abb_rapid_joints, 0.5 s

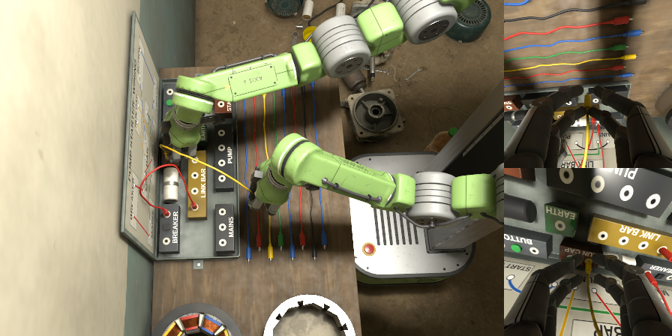R joints -18 40 23 33 149 95 64, 711 -12 94, 29 4 -96, -26 97 -4, 13, tips 18 -14 147, 18 14 147, -18 17 147, -18 -17 147. L joints -10 -15 55 82 128 136 40, 515 127 135, 26 -4 -97, 14 99 0, 13, tips 18 15 147, 18 -14 147, -18 -9 146, -18 9 146. Torso joints 749. Base. Camera 522 465 1274, 1 -33 -94, -100 3 -2
T_ROB_R: MoveAbsJ [-17.5,40.0,22.6,33.2,148.7,94.6,64.0], vmax, fine, tool0;
T_ROB_R: g_MoveTo 12.5;
T_ROB_R: Set_thumb [18.4,-14.4,146.8];
T_ROB_R: Set_index [18.4,14.1,146.6];
T_ROB_R: Set_middle [-18.4,17.1,147.1];
T_ROB_R: Set_ring [-18.4,-16.6,146.5];
T_ROB_L: MoveAbsJ [-9.6,-14.8,54.6,82.5,128.5,136.1,40.3], vmax, fine, tool0;
T_ROB_L: g_MoveTo 13.1;
T_ROB_L: Set_thumb [18.4,14.7,146.8];
T_ROB_L: Set_index [18.4,-14.4,146.9];
T_ROB_L: Set_middle [-18.4,-9.4,146.3];
T_ROB_L: Set_ring [-18.4,8.5,145.9];
Set_torso [749.5];
Set_base [0.0,0.0,0.0];

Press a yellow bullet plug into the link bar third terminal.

T_ROB_R: MoveAbsJ [-17.7,6.4,51.4,56.2,136.9,120.8,50.8], vmax, fine, tool0;
T_ROB_R: g_MoveTo 13.2;
T_ROB_R: Set_thumb [18.4,-14.3,146.8];
T_ROB_R: Set_index [18.4,14.6,147.1];
T_ROB_R: Set_middle [-18.4,14.1,146.3];
T_ROB_R: Set_ring [-18.4,-14.3,146.3];
T_ROB_L: MoveAbsJ [-13.4,-7.9,52.5,76.6,129.7,135.3,39.7], vmax, fine, tool0;
T_ROB_L: g_MoveTo 12.9;
T_ROB_L: Set_thumb [18.4,14.7,147.1];
T_ROB_L: Set_index [18.4,-14.0,146.1];
T_ROB_L: Set_middle [-20.4,-1.5,143.2];
T_ROB_L: Set_ring [-20.9,0.3,142.6];
Set_base [-0.2,0.1,0.0];
